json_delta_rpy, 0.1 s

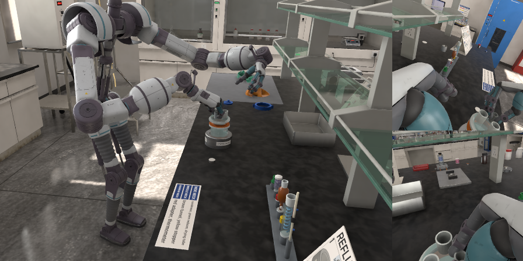R 656 -27 981, 16 56 -81, 97 -26 1, 8, tips 21 36 153, 29 61 154, 6 68 154. L 729 173 1087, -53 -54 -65, -71 71 -1, 119, tips 21 14 152, 30 -129 154, 6 -130 154. Base. Camera 1139 -1454 1512, -36 85 -39, 92 40 3

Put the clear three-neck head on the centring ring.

{"right": {"position": {"x": 0.9, "y": 0.6, "z": -1.9}, "rotation": {"roll": -1.1, "pitch": 0.1, "yaw": 1.0}, "grip": 0.00}}
